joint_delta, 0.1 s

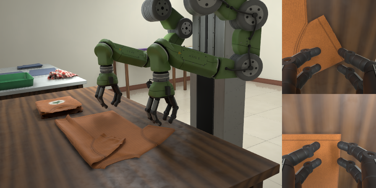R joints -8 -56 83 80 128 137 -54, 350 -161 830, 0 0 -100, -98 -17 0, 32, tips 18 -24 147, 18 24 146, -18 24 147, -18 -24 146. L joints -18 -68 56 120 54 -140 82, 220 151 829, 0 0 -100, -98 -17 0, 31, tips 18 24 146, 18 -23 146, -18 -24 146, -18 24 147. Torso joints 666. Base. Camera 592 994 1156, -32 -92 -24, -94 34 -5

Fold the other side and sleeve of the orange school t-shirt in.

R499498487509507489508499t500500500i500500500m500500500r500500500 L490501483508490515499501t500500500i500499500m500500500r500500500 B500500500
